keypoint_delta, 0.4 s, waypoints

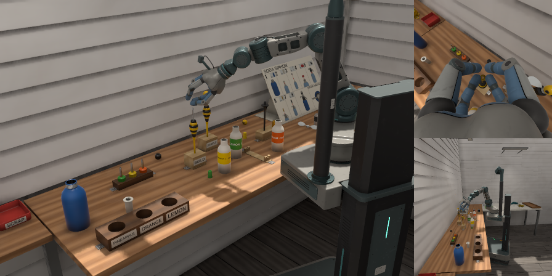R -77 560 1631, -76 64 11, 55 54 63, 19, tips 0 -17 156, 18 0 156, 0 21 157, -20 0 157. Base. Camera 859, -1 41 91, 100 3 0

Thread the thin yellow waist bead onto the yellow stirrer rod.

R500510499503502503498497497t500500500i500500500m500498499r502500499 B500500500
